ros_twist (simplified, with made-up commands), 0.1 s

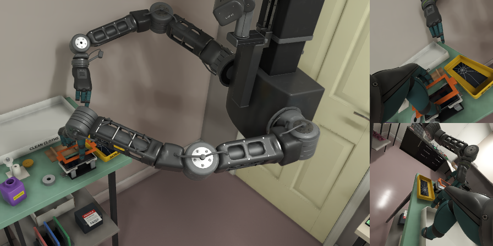R 593 -333 94, 12 -1 -99, 8 100 0, 39, tips 15 10 124, 15 84 126, 6 44 74, -10 40 66. L 668 -86 77, 0 1 -100, -31 95 1, 54, tips 15 -11 124, 24 -79 126, 6 -79 125, -10 -43 56. Base. Camera 741 820 907, -36 -70 -62, -91 39 9

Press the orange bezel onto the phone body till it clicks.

right_twist: {linear: {x: 0.000, y: 0.000, z: 0.000}, angular: {x: 0.00, y: 0.00, z: 0.00}}
right_gripper: {position: 0.039}
right_thumb: {thumb_x: 0.000, thumb_y: 0.000, thumb_z: 0.000}
right_index: {index_x: 0.000, index_y: 0.000, index_z: 0.000}
right_middle: {middle_x: 0.000, middle_y: 0.000, middle_z: 0.000}
right_ring: {ring_x: 0.000, ring_y: 0.000, ring_z: 0.000}
left_twist: {linear: {x: 0.000, y: 0.000, z: 0.000}, angular: {x: 0.00, y: 0.00, z: 0.00}}
left_gripper: {position: 0.039}
left_thumb: {thumb_x: 0.000, thumb_y: 0.000, thumb_z: 0.000}
left_index: {index_x: 0.000, index_y: 0.000, index_z: 0.000}
left_middle: {middle_x: 0.000, middle_y: 0.000, middle_z: 0.000}
left_ring: {ring_x: 0.000, ring_y: 0.000, ring_z: 0.000}
cmd_vel: {linear: {x: -0.001, y: 0.000}, angular: {z: 0.02}}
